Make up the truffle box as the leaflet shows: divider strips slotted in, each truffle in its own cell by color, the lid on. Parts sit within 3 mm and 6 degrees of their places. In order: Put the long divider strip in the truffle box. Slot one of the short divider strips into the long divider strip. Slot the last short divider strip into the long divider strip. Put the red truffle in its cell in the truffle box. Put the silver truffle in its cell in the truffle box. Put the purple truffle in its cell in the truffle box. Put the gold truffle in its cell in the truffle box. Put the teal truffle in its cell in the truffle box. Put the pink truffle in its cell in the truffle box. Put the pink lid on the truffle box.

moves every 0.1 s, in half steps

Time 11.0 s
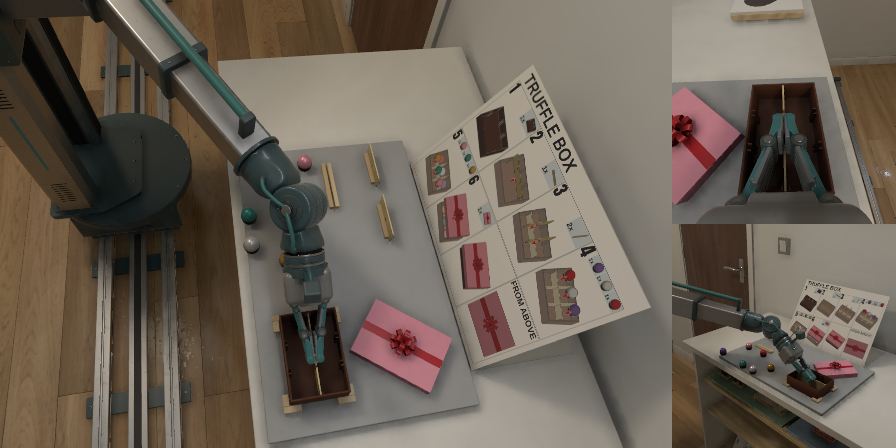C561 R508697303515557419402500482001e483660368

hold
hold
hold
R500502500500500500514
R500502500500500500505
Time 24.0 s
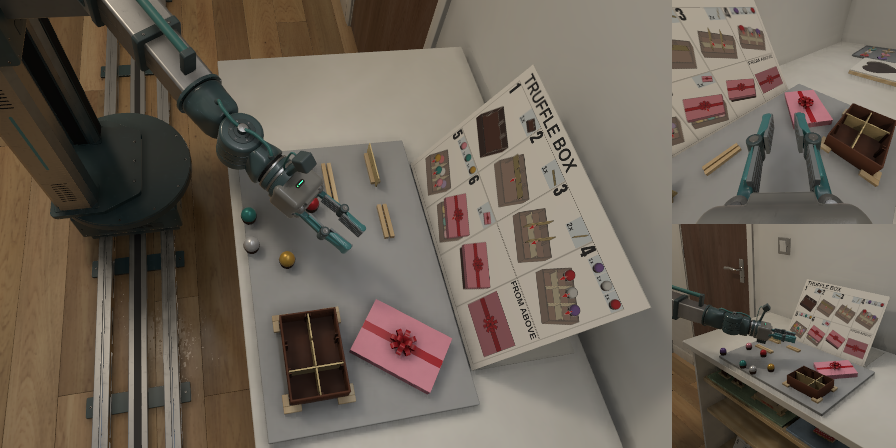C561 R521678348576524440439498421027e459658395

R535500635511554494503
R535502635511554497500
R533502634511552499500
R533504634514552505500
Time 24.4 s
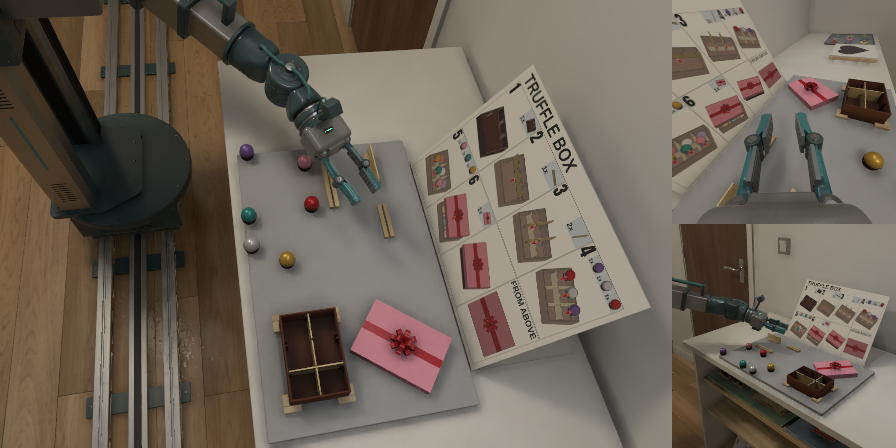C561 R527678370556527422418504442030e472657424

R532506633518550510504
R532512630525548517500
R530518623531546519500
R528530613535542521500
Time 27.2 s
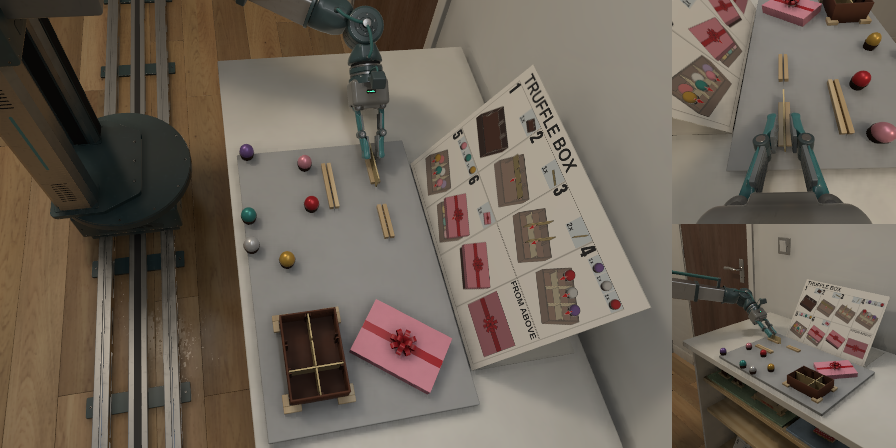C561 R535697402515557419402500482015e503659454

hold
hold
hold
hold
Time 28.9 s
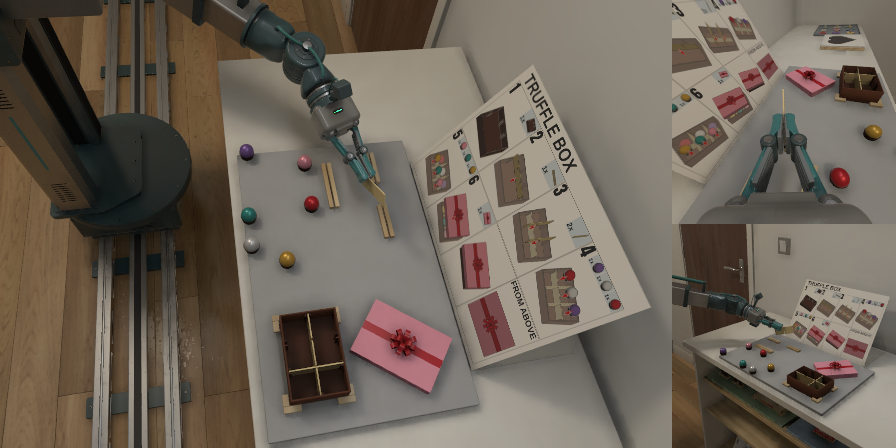C561 R527679374553529420416504446001e478656434

R455494369486440498500
R454498368489440503500
R454500368489438506500
R454500368489438506500
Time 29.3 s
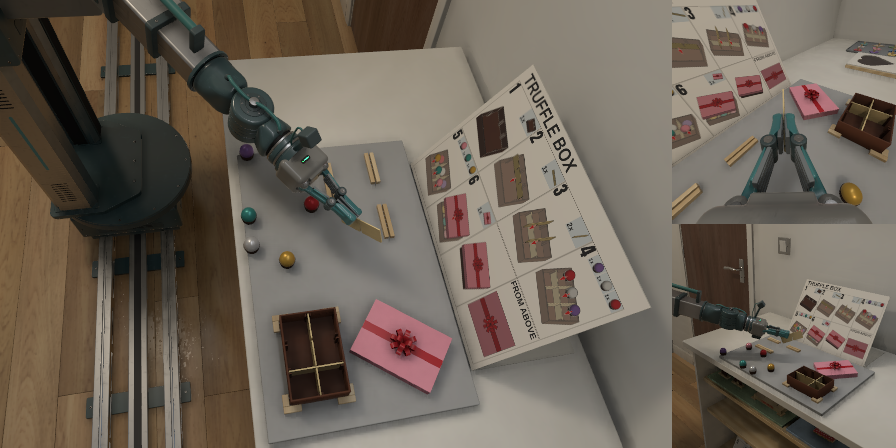C561 R520678353576525440439498421001e461658408

R454502371491438508500
R454504374494438510500
R455506379498438514500
R455508382503438521500
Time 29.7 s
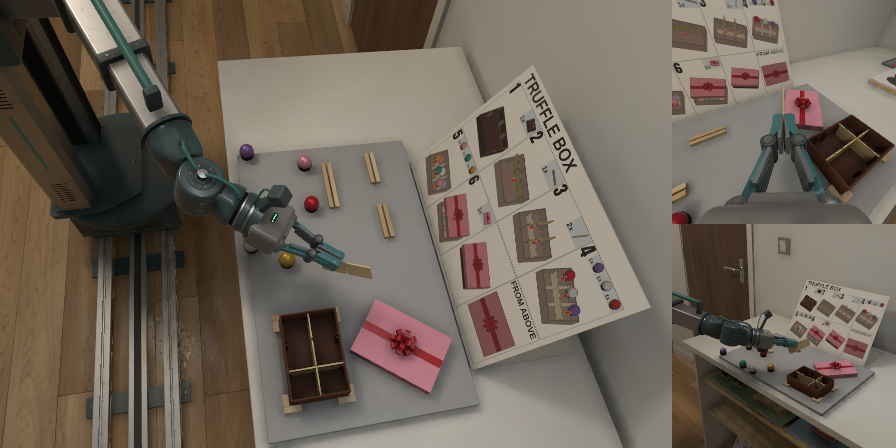C561 R513679333591528468469492405001e449658375

R455512385507440528500
R457516389510440533500
R458522396514444539500
R460526406512448540500
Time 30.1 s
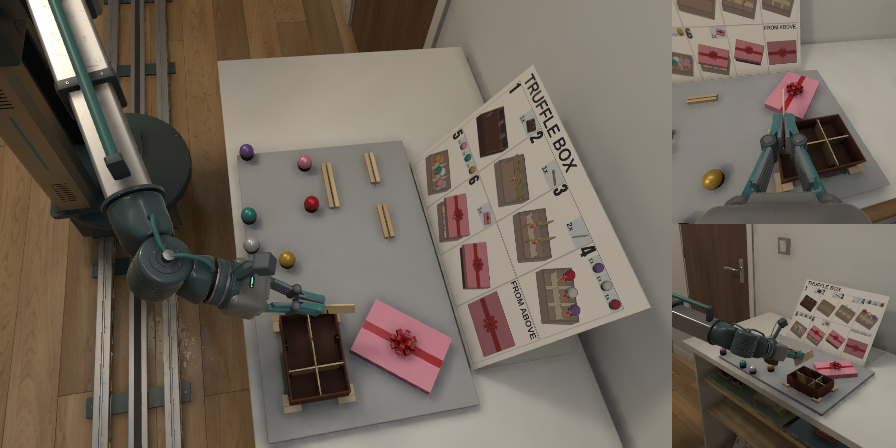C561 R506682315589545500503495400001e444653341

R469530430509462535500
R482530454506474524500
R490522478
R497514492
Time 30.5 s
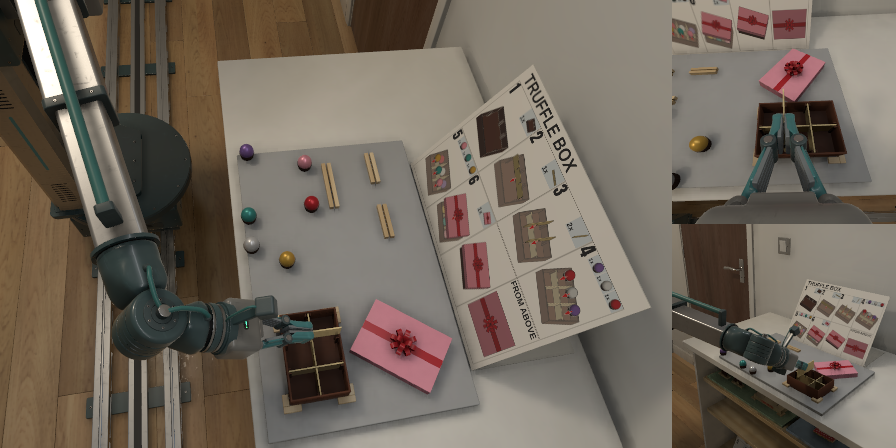C561 R502686308582556514517500402001e446651323

hold
R500502500
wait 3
R501500501501500501500
R501504501
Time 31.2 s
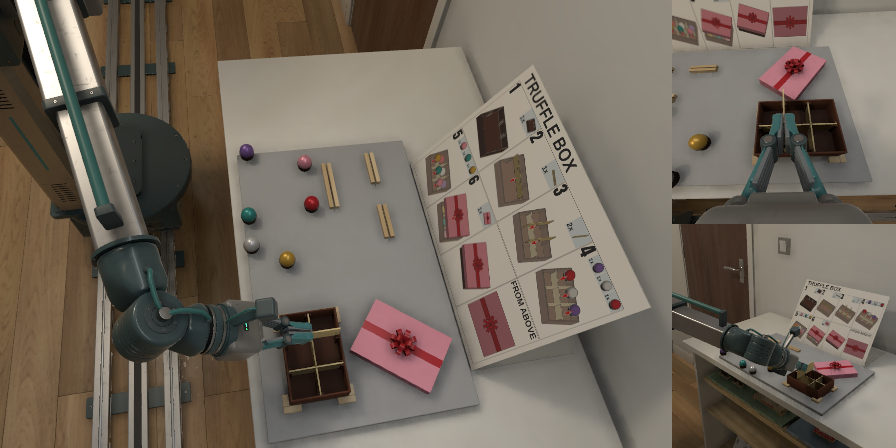C561 R502686308581557515518500402001e446651322

R501506501
R501510501
R500512500
R500514500
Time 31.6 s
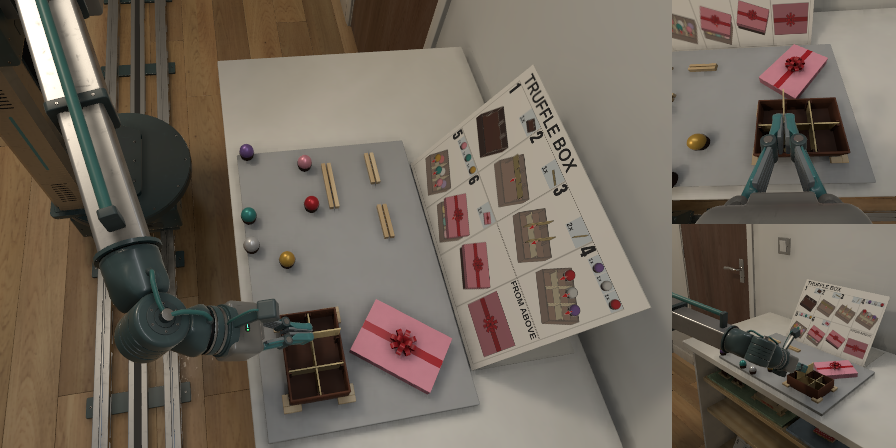C561 R503688308581557515518500402001e446652322

R500514500
R500512500
R500512500
R500512500
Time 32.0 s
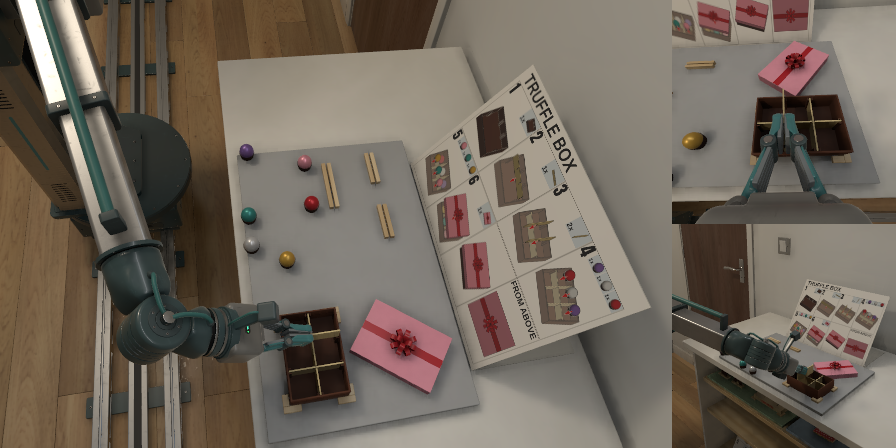C561 R502690308581557515518500402001e446654322

R500514500
R500514500
R500514500
R500514500
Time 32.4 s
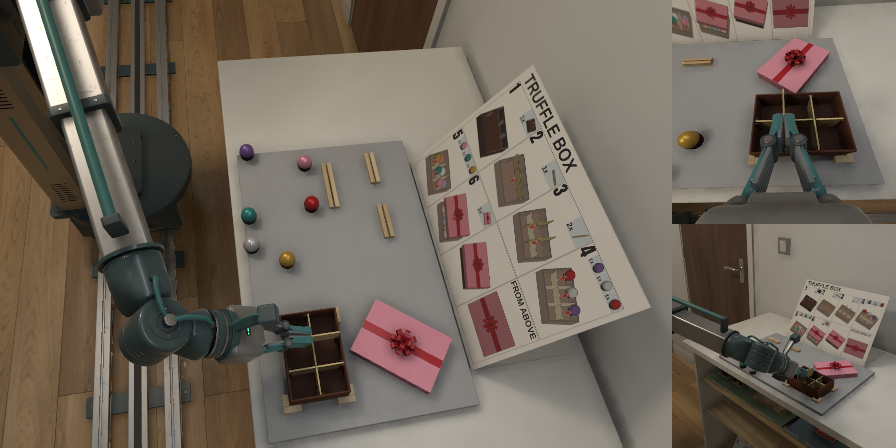C561 R503692308581557515518500402001e446656322

R500514500
R500514500
R500514500
R500514500
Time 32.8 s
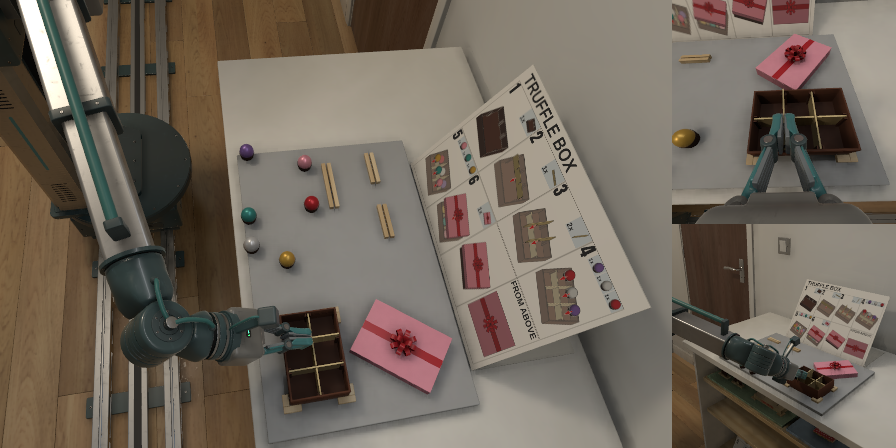C561 R503694308581557515518500402001e446658322

R500514500
R500514500
R500510500
R500506500
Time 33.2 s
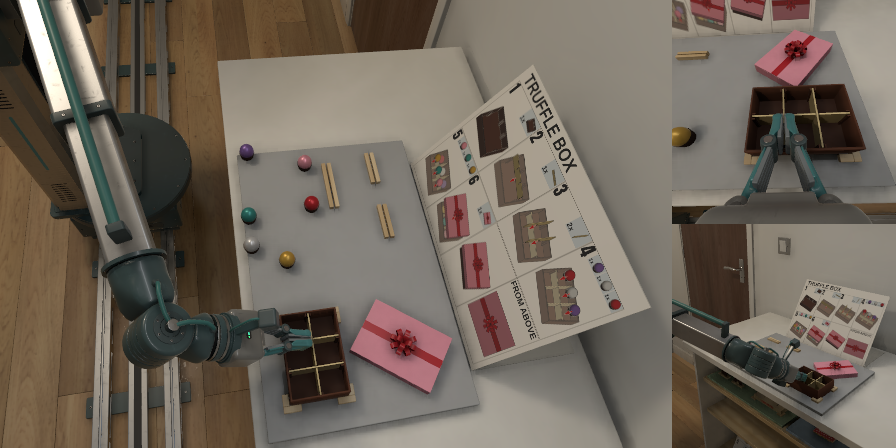C561 R503696308581557515518500402001e446660322

hold
hold
R500502500500500500514
R500502500500500500505
hold
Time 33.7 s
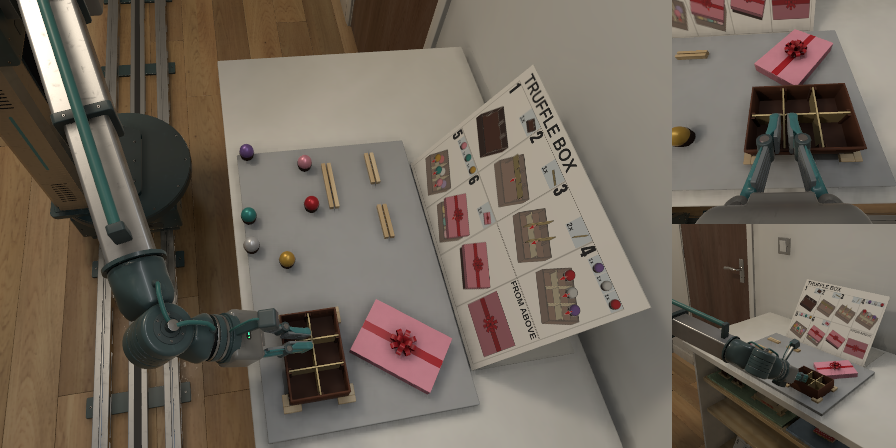C561 R502697308581557515518500402011e446660322

hold
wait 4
R500486500
R501470501500500500505
R501440511500502500500
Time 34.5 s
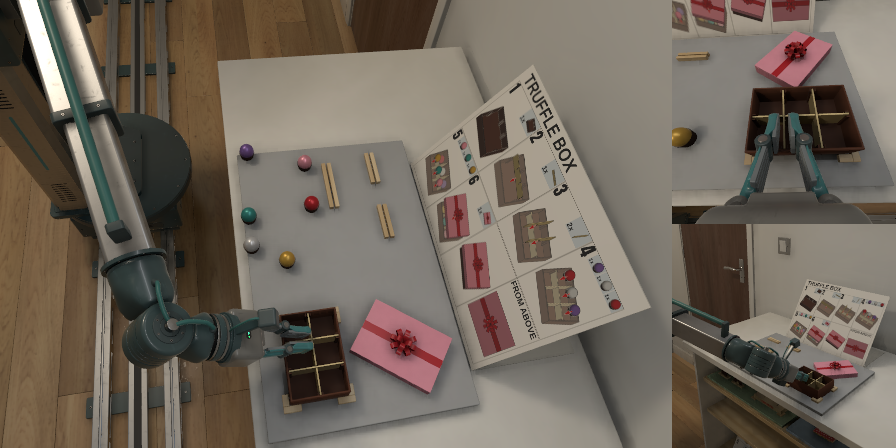C561 R503695308581557515518500402012e446659322

R500420527500506500507
R502418561500514500500
R504432595500522500506
R504452622500528500500
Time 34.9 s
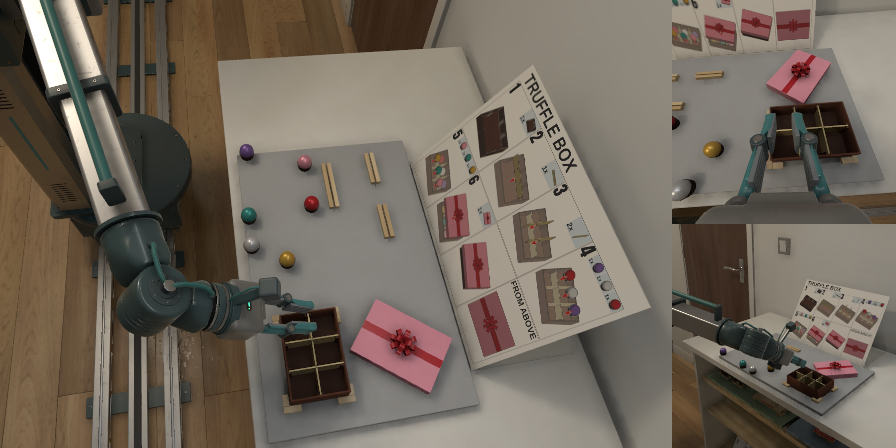C561 R503683315582557510512500401024e446648332

R502470636500530500508
R503484642500532500500
R503492642500532500508
R504498640500532500500
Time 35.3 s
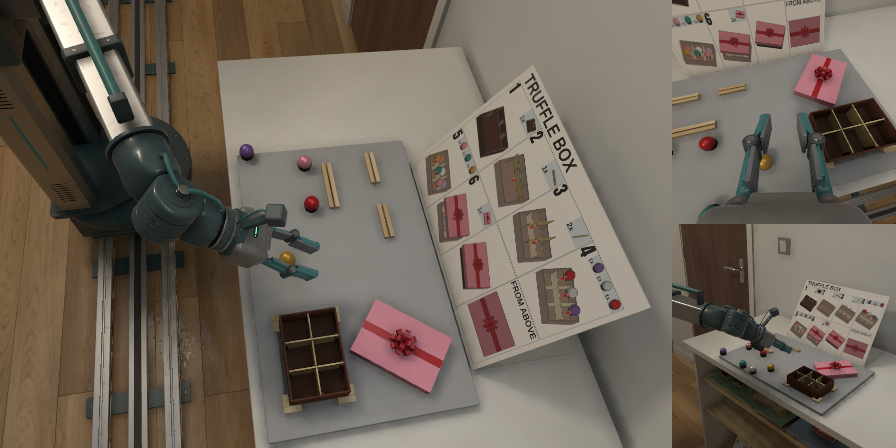C561 R504679338582557496494501400037e445644362

R504502640500532500506
R502508636500532500500
R502514630500530500505
R501524619500526500500
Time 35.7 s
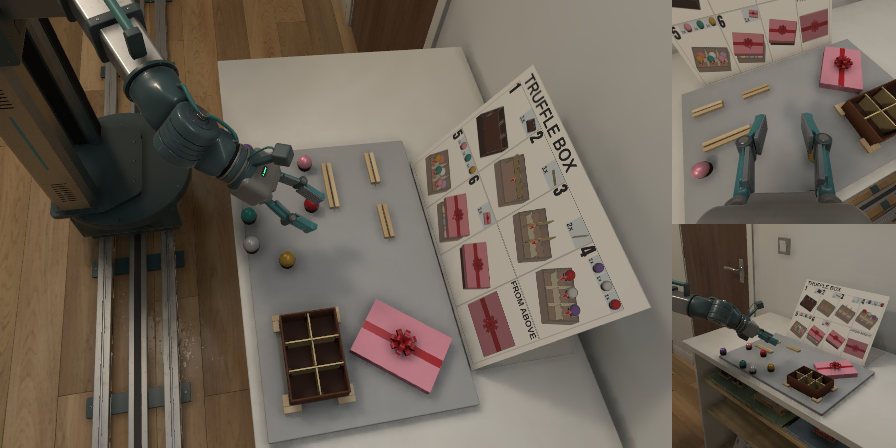C561 R505680360580557481477500403048e444644390

R502534603500522500500
R502540574500516500500
R500540543
R500528518
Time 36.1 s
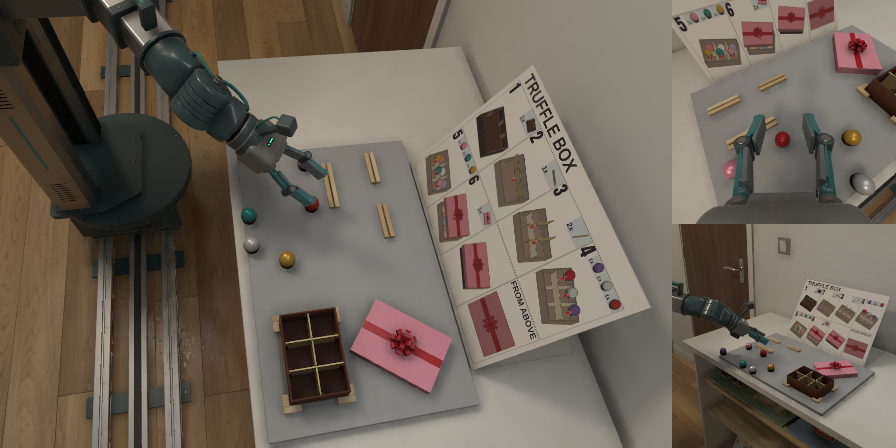C561 R505686373577557473467500406048e445649407

R499516507500502500500
hold
hold
hold
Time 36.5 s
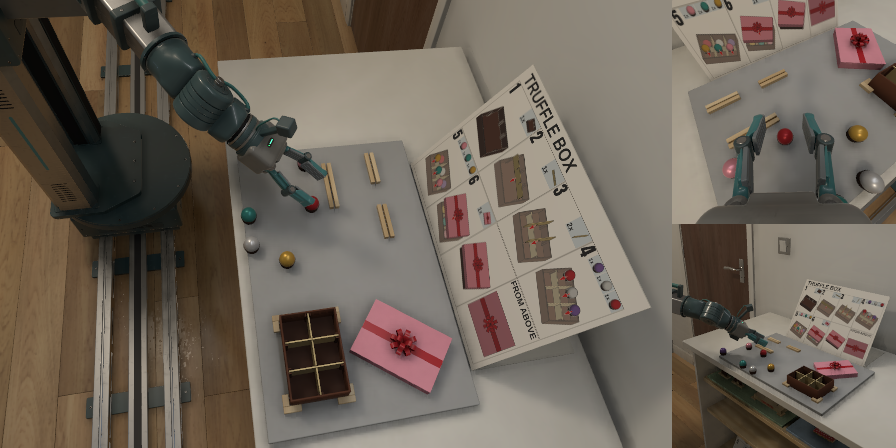C561 R505688374577557472466500406048e445650408

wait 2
R500508500500500500497
R500520500500500500491
R503538500
R503550500500500500497
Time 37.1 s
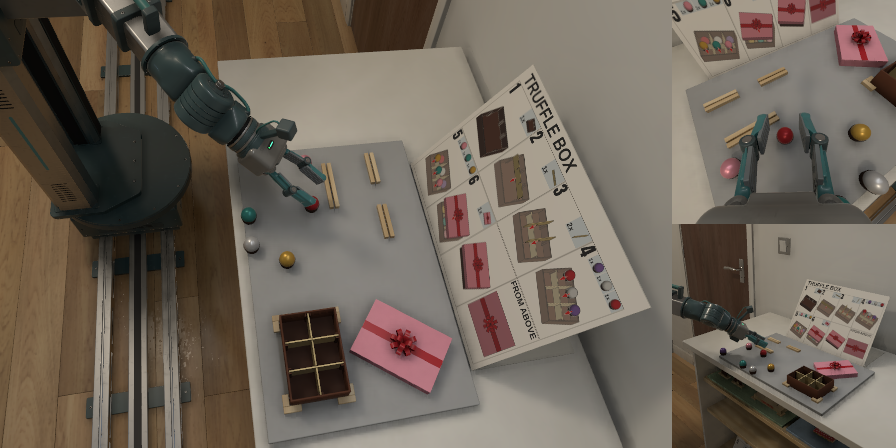C561 R505690374577557472466500406039e445652408

R500550500
R500540500
hold
R500512500
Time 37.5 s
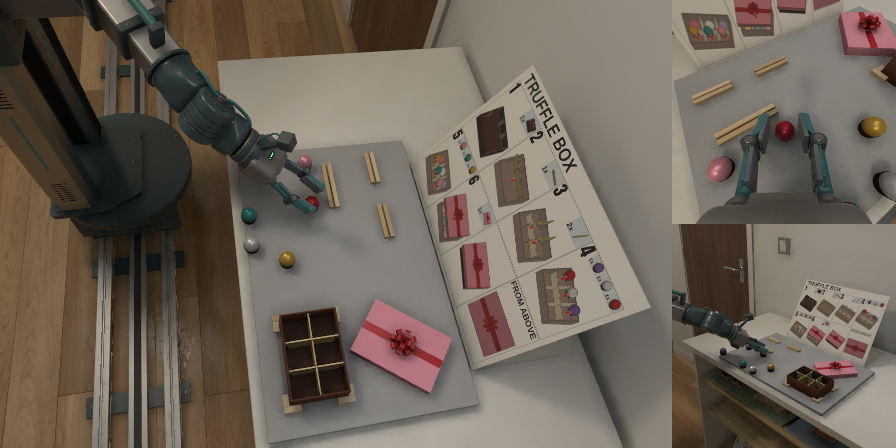C561 R505697374577557472466500406037e445658408

hold
R500502500499500501489
hold
hold
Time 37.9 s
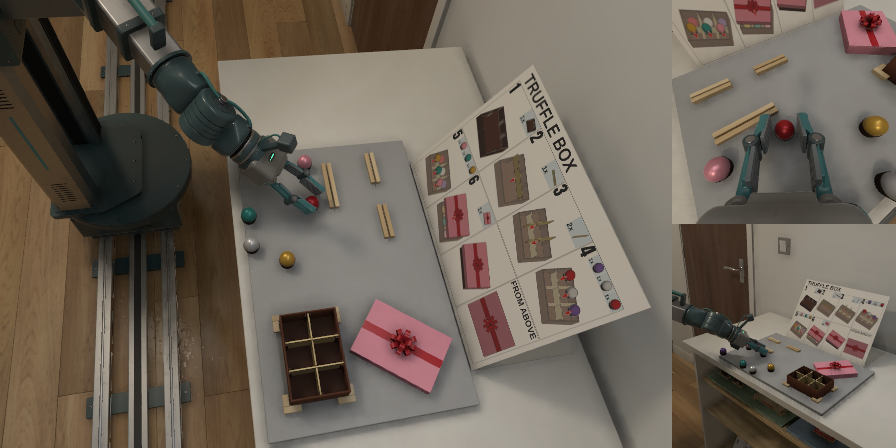C561 R505698374577557472466500406028e445659408

hold
hold
hold
R500486500
R500470497
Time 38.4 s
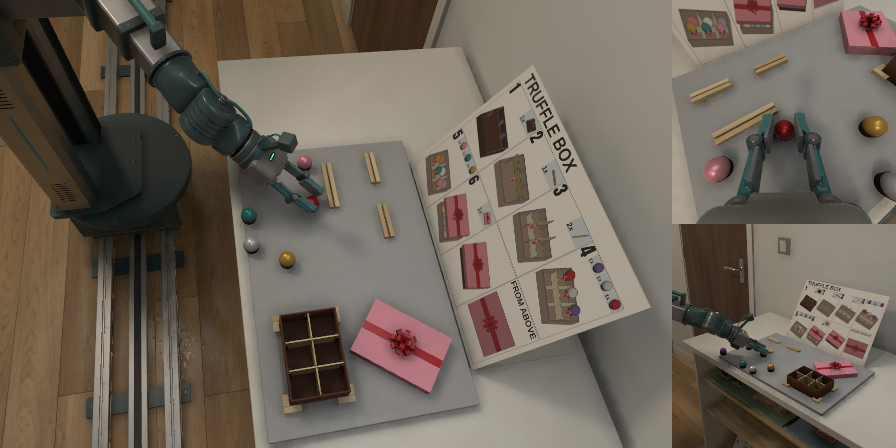C561 R505698374577557472466500406027e445658408

R501440487
R502416470500504500500
R506410439501508499500
R510416410501512499500
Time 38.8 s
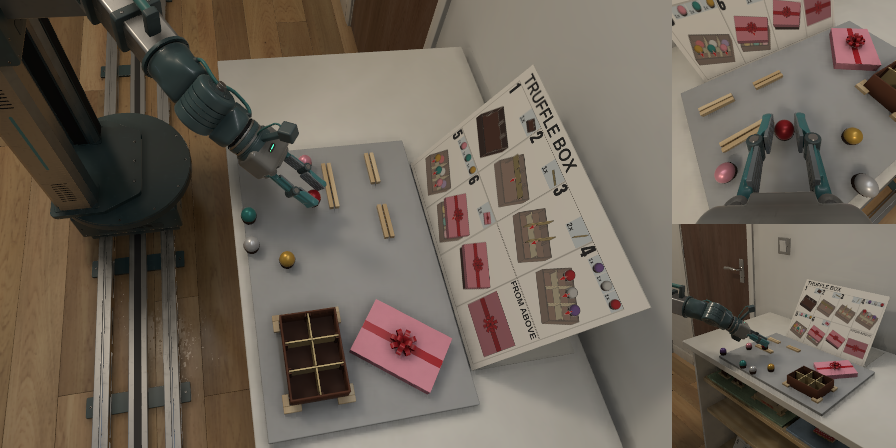C561 R506686370576557471464500407027e446649405

R513436383500516500500
R515456366500518500500
R516476359500518500500
R516490356500518500500
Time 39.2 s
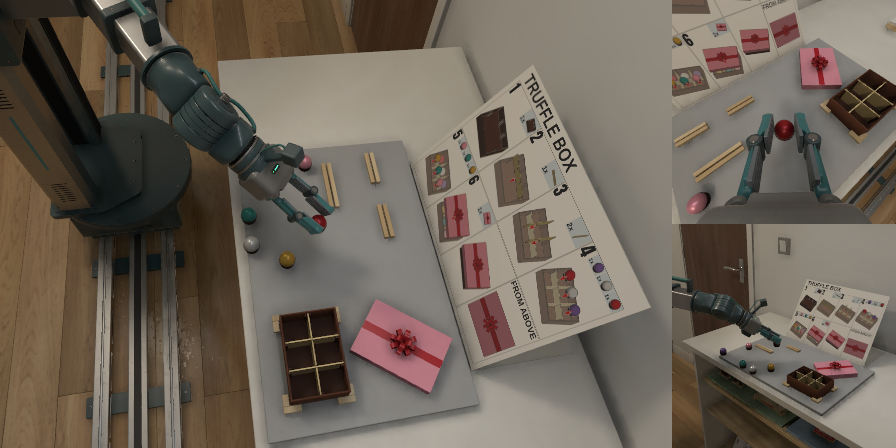C561 R508678350574558464456500410027e450642390

R514500360500518500500
R513506365499518499500
R512516372499518499500
R510528383499516499500
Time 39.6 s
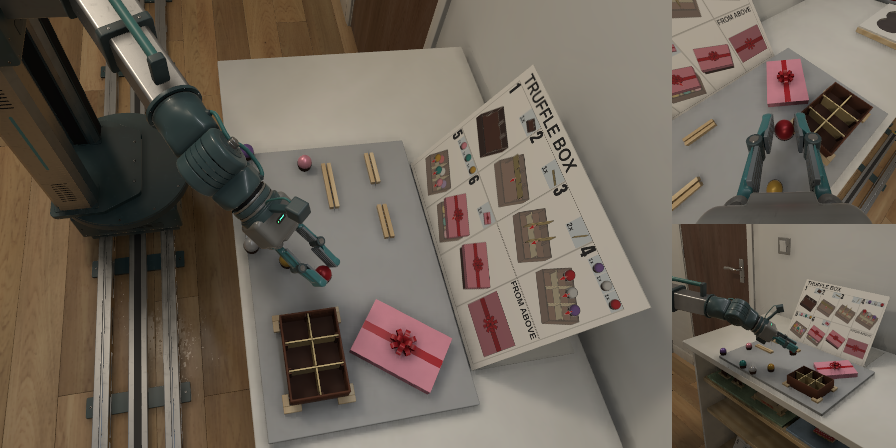C561 R510679328570557457448500415027e455643373

R509548409500512500500
R506564439500508500500
R504566469
R501556487
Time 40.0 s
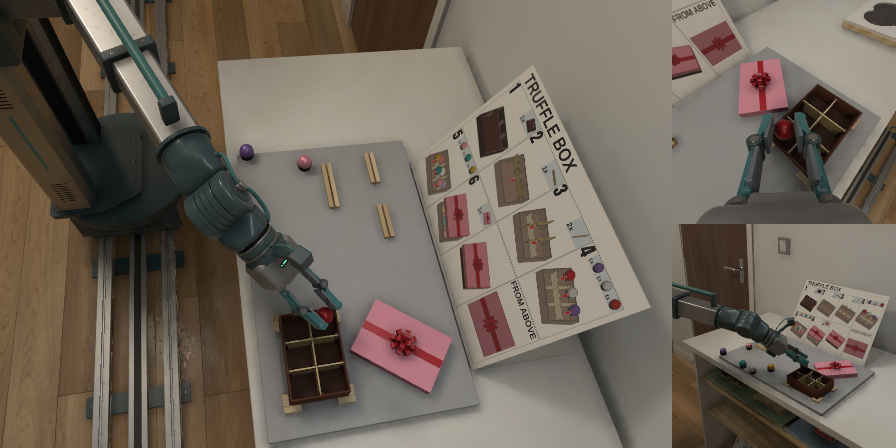C561 R511687316568557454443501418027e458651363

R498536496
hold
hold
hold
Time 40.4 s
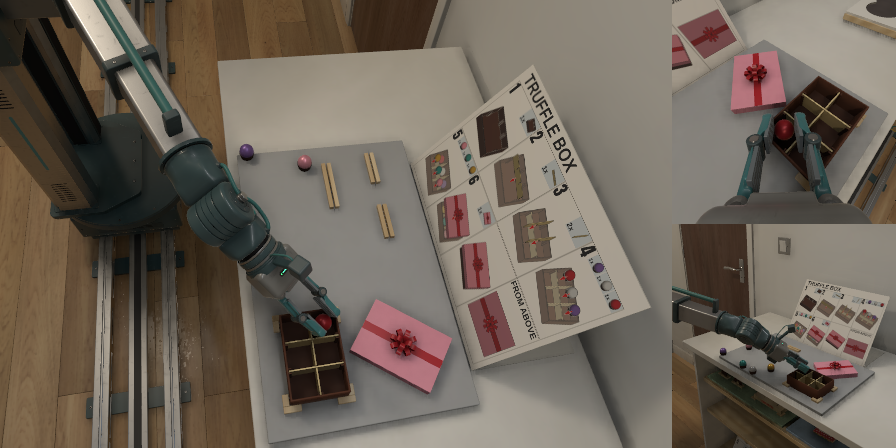C561 R511692315568557453443500418027e458655362

hold
hold
hold
R500500500500500500504
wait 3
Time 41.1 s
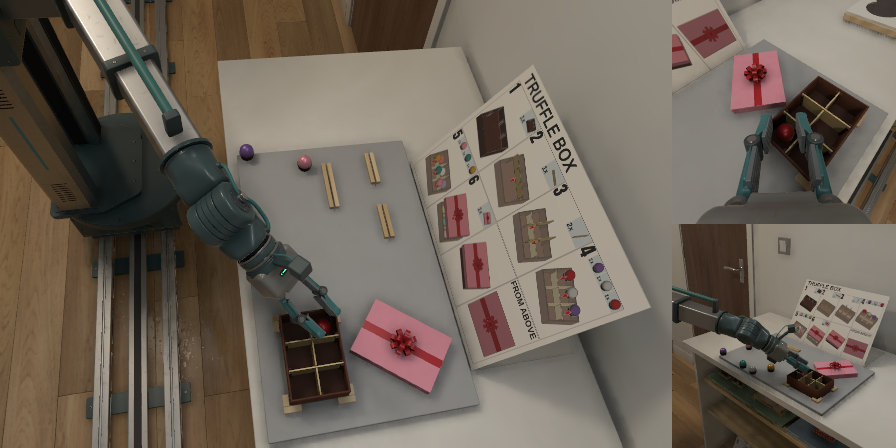C561 R511692315568557453443500418031e458655362

hold
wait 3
R501492499500500500503
R501488499500498503486
R505488497502496504500
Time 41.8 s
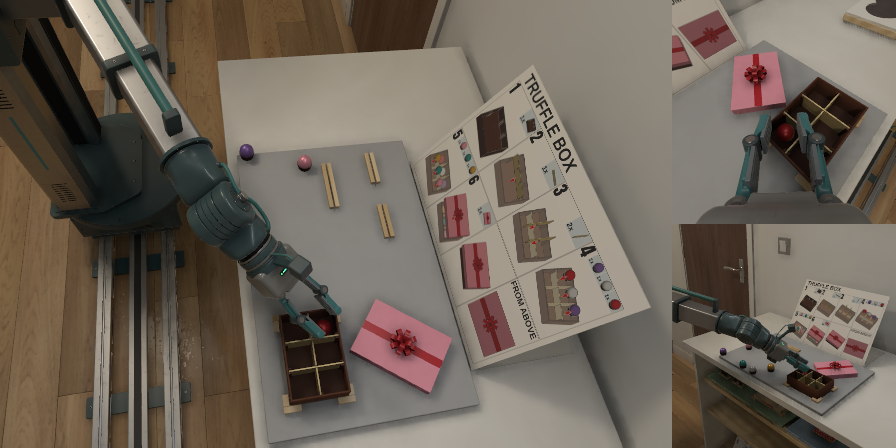C561 R511691315567557454443500418033e458654362

R508494497502492504474
R510500495503490505500
R511504494503488505487
R508504494503490505500
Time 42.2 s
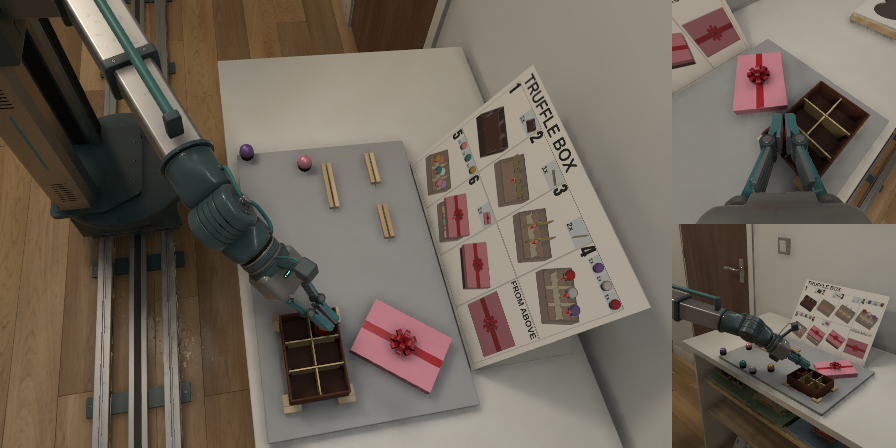C561 R512690315568560458447500415000e460652359

R507504495503492503500
hold
R501502499501498501500
hold
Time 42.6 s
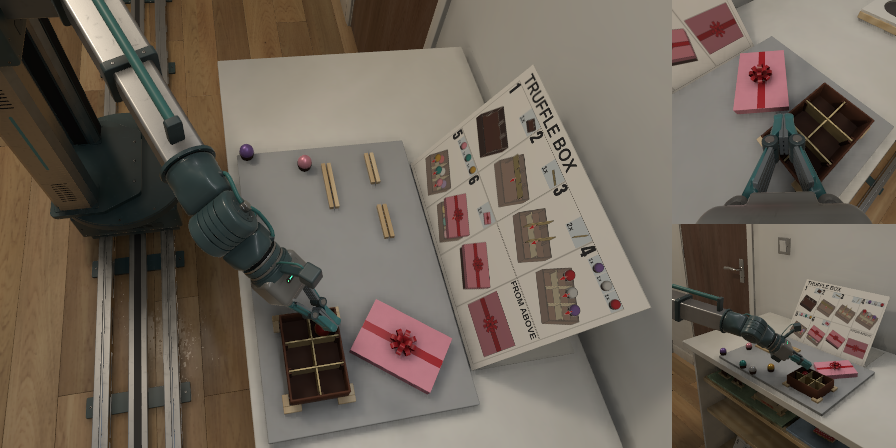C561 R513691314569561461450500413000e460652357

hold
hold
hold
R500504500
R500510500
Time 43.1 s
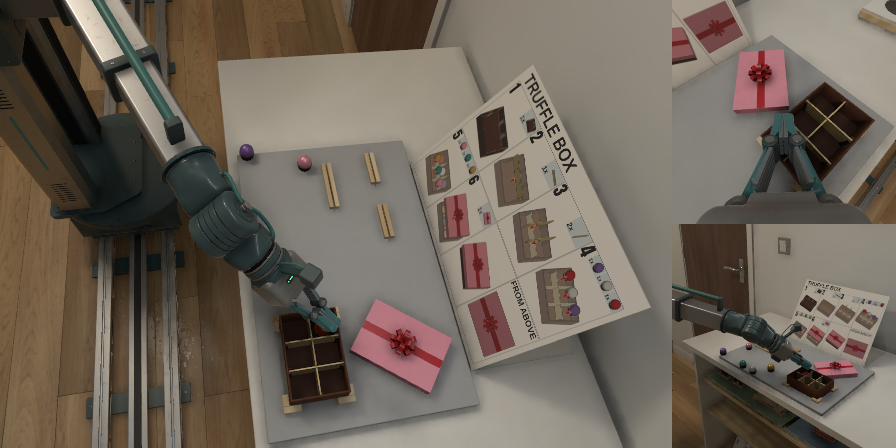C561 R513691314568562461450500413000e460652357

R500514500
R500516500
R500514500
R500510500
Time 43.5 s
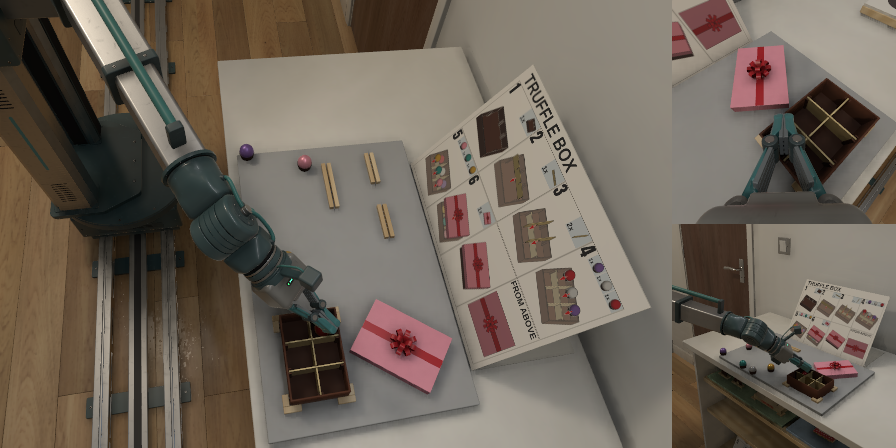C561 R513694314568562461450500413000e460654357

R500506500
hold
R499502501
R497500503
R498500506
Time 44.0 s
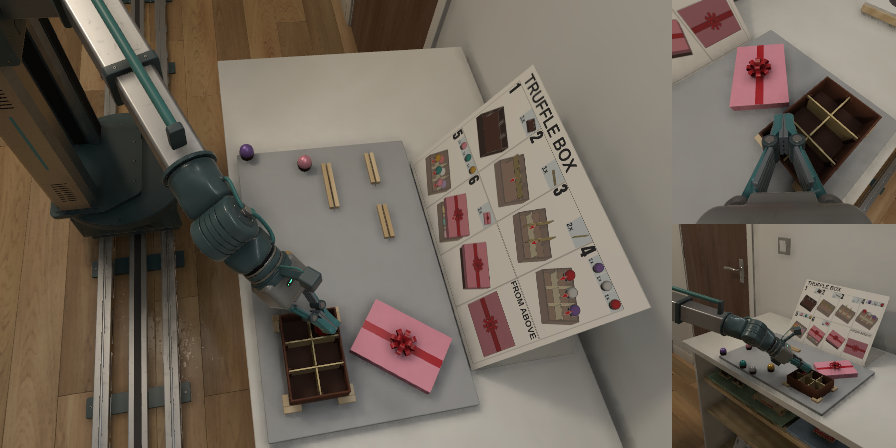C561 R513694314568562461450500413000e460655357

hold
R499500504
hold
hold
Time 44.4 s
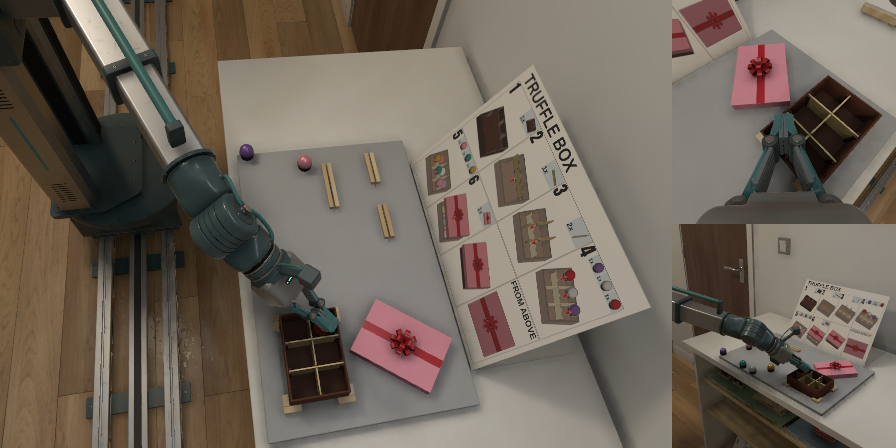C561 R513694315568562461450500413000e460655358

hold
hold
R501490499
R501482499500500500514
R501476499500500500513
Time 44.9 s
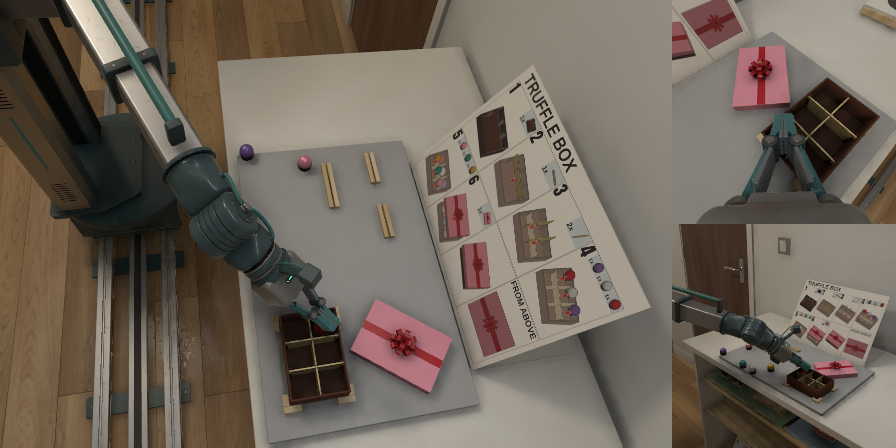C561 R513692315568562461450500413000e460654358

R500480500500500500528
R499484501
R499488501500500500528
hold
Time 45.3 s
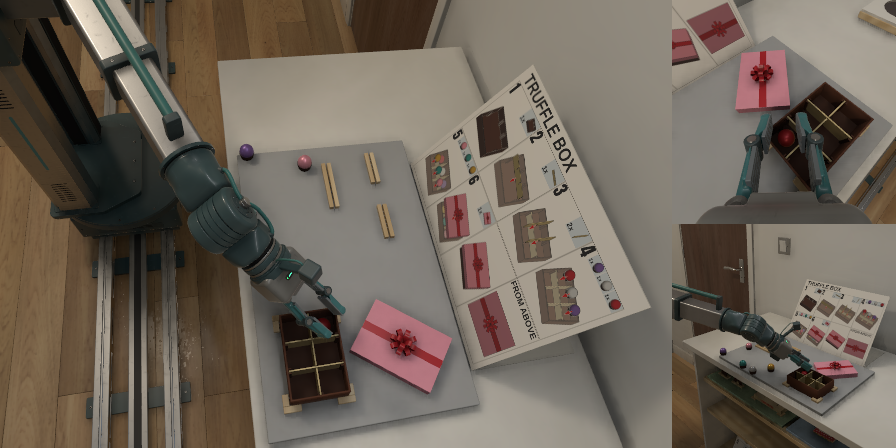C561 R513690315568562461450500413034e460651358

R500494500
R500496500
hold
hold
hold
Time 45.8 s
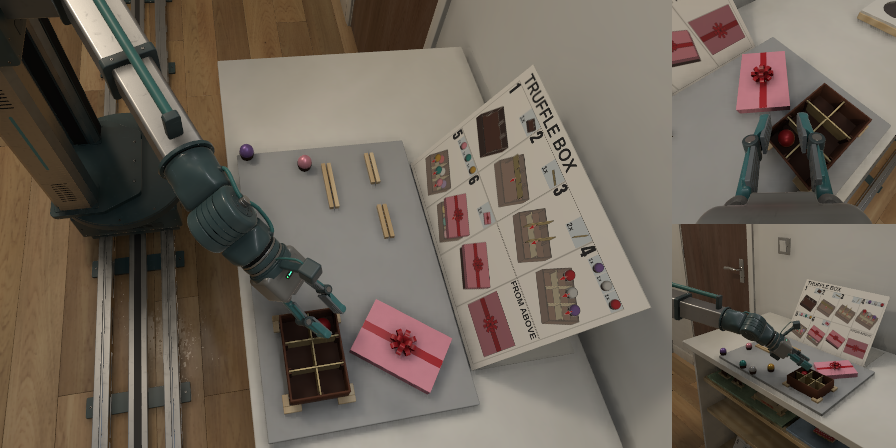C561 R513689315568562461450500413033e460650358

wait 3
R492498509
R481494521499502499503
R461488541
R445482559500504497506
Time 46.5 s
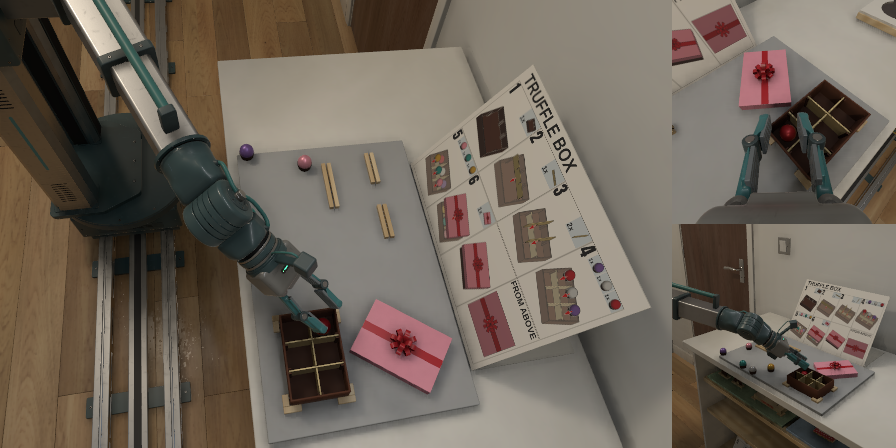C561 R510688318568561460450500414036e457650361

R431478575498506496500
R421478585498506496503
R418480590497506497500
R416482591497506497503
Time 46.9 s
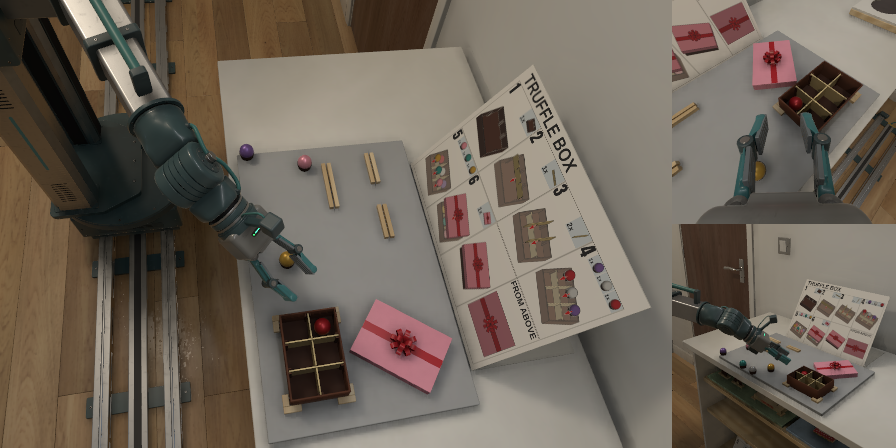C561 R498685330568559457447500415043e446647375

R419488588497506497500
R423492587498506496500
R425504581500506497500
R432514573500504497500
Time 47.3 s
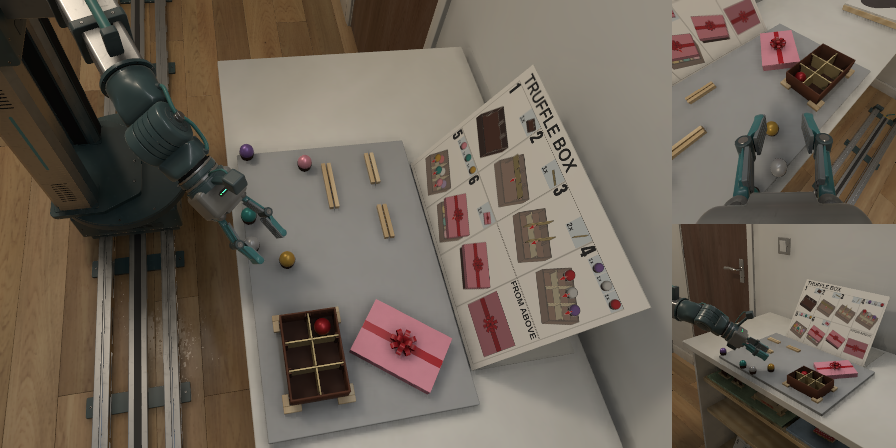C561 R486684345568558454444500417046e434647391

R449524554499504499500
R469526534499502499505
R485522516
hold
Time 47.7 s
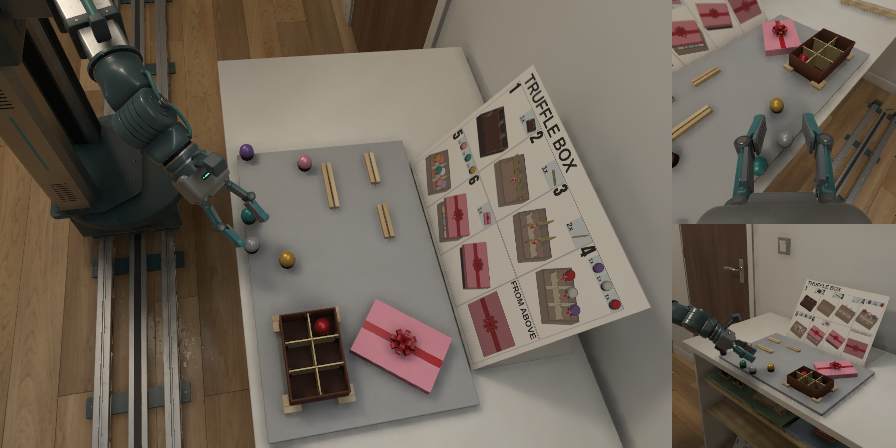C561 R479687352568557453443500418051e428650399

R499506501501500501497
R500502500
hold
hold
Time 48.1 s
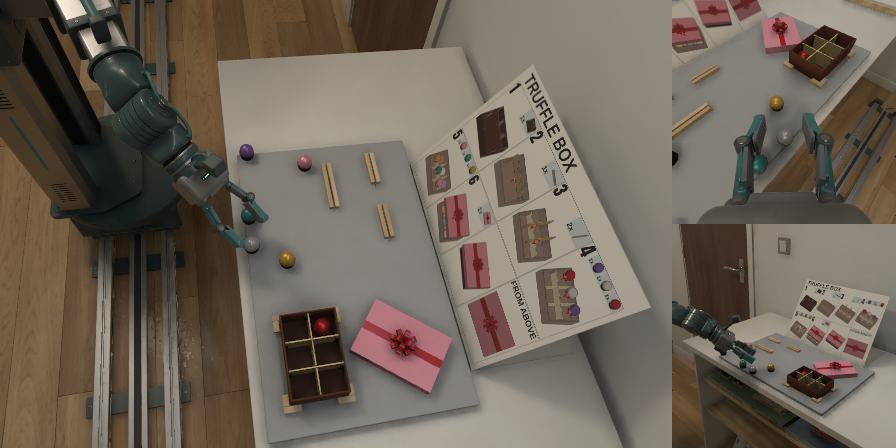C561 R479688352567557453443500418048e428650399

hold
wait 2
R500510500
R500520500499500499492
R500538500
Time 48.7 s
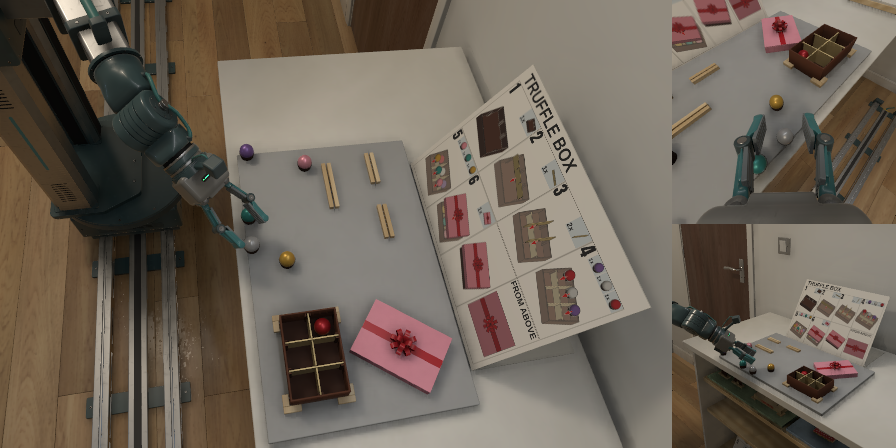C561 R479689352567557453443500418047e428651399

R500550500500500500490
R500550500
R500540500
R499524501
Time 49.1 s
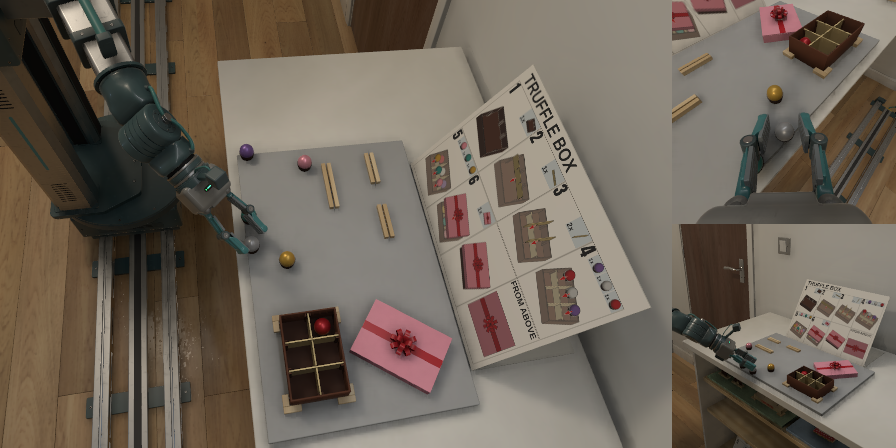C561 R479697352568557453443500418038e428657399

R499512501
hold
R500502500500500500488
hold
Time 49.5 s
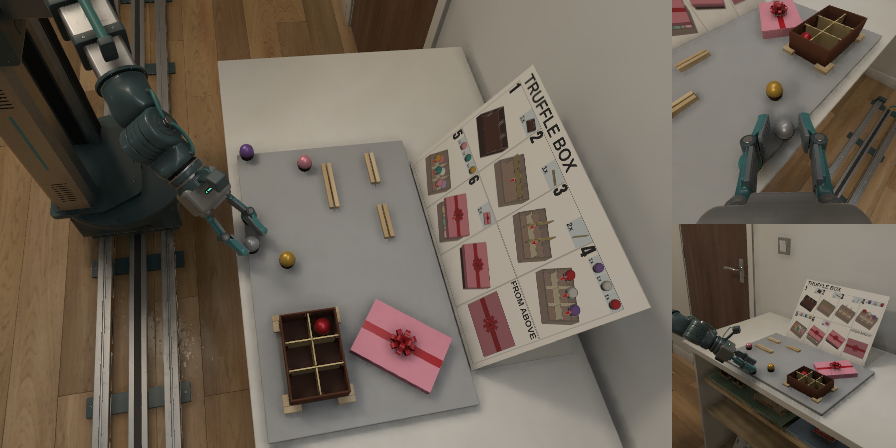C561 R479698352568557453443500418038e428659399

hold
hold
hold
hold
R500488500
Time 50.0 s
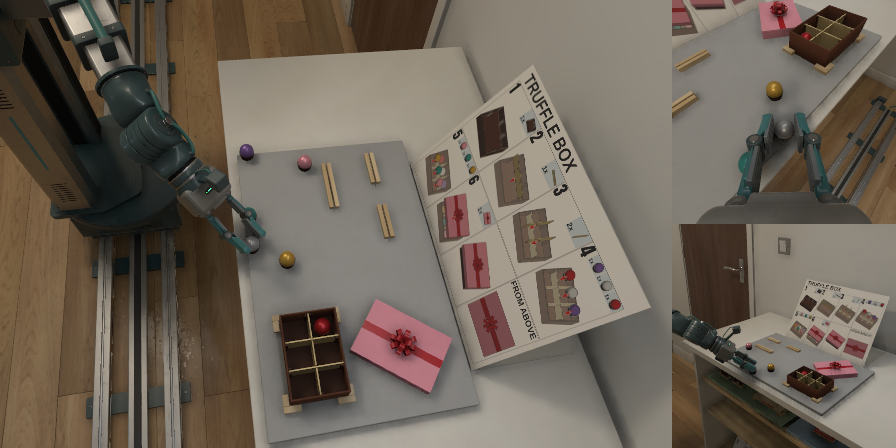C561 R479698352568557453443500418027e428659399

R501472499
R508446488
R518426473
R538420448
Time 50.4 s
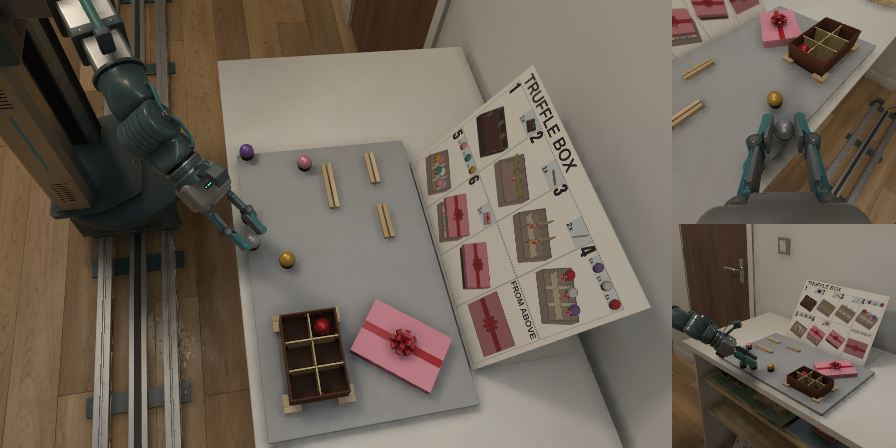C561 R480691351567557453443500418027e429653398

R554426425
R567444407
R576462396
R580478392
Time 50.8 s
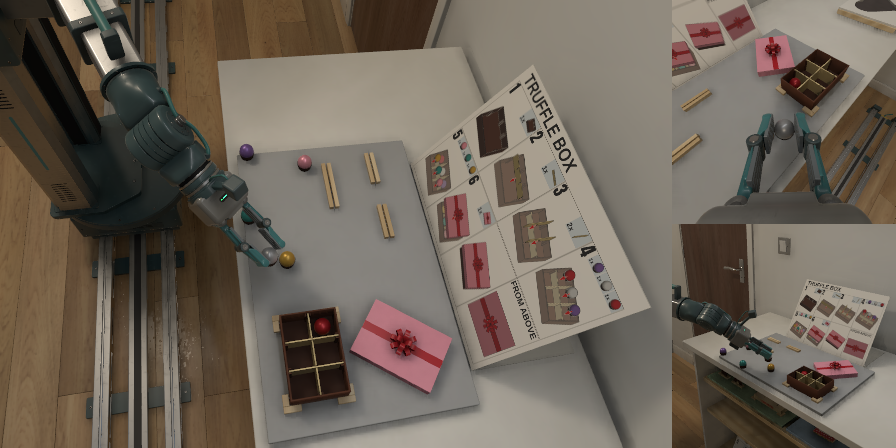C561 R489681337567557453443500418027e438645385

R581490390
R577500392
R575506395
R572512401
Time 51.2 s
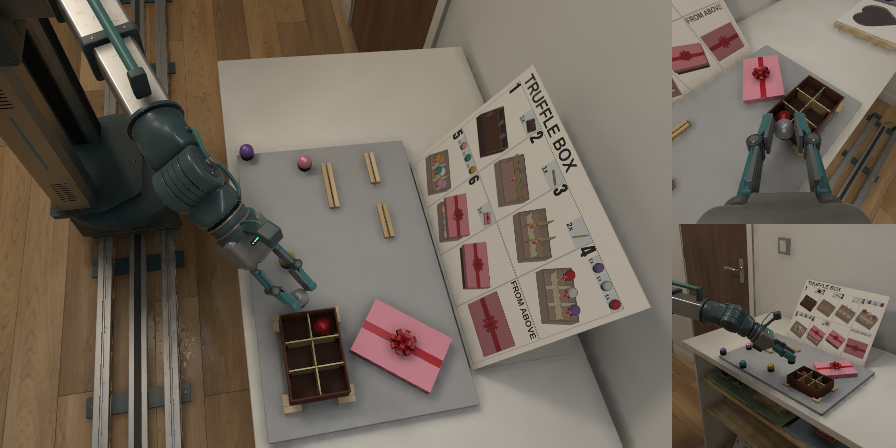C561 R502680320567557453443500418027e450645367

R568520408
R554538427
R539554447
R521556470
